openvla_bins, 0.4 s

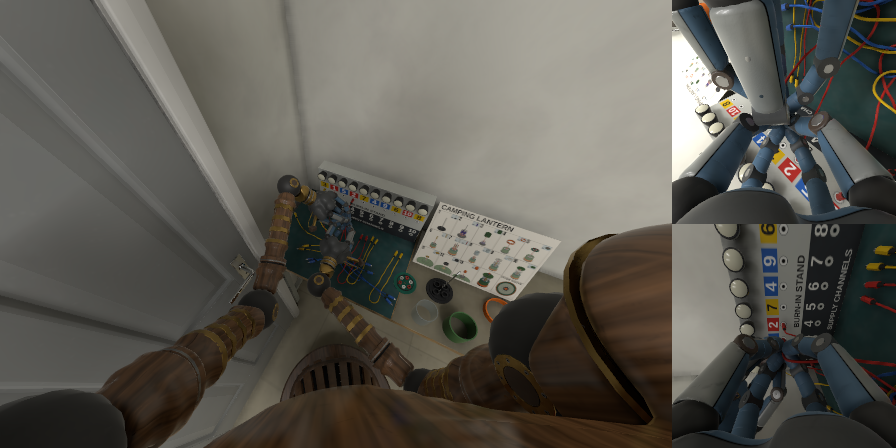R 44 9 943, 36 -71 60, -68 24 69, 4, tips 0 -13 179, 9 0 173, 0 11 178, -11 0 173. L 42 -27 953, 74 38 55, -59 75 29, 1, tips 0 11 179, 13 -3 179, -1 -9 178, -11 1 179. Base. Head -10 54. Camera 945, 0 -58 -81

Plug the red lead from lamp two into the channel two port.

128 128 128 128 128 128 0 128 128 128 128 128 128 128 128 128 128 128 128 128 128 128 128 128 128 31 128 135 130 140 129 132 128 121 131 120 127 131 128 128 128 128 128
